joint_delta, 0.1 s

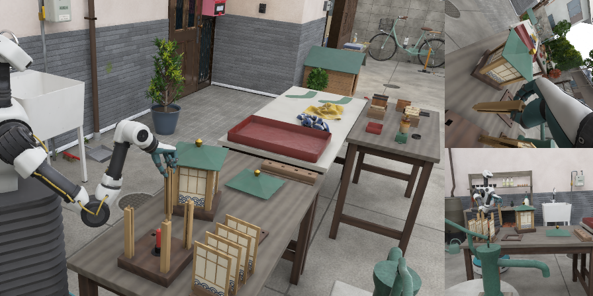R joints 41 18 125 26 -113 -24, 517 -285 1038, 25 -27 -93, 84 54 6, 18, tips 15 30 124, 24 64 125, 6 63 126, -10 38 59, -21 40 54. Torso joints 293. Base. Camera -75 -1528 1758, 51 76 -40, 85 -52 8

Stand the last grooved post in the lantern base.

R430581594585498582485t501517495i499492498m500491496r500500501l500500500 B500500500
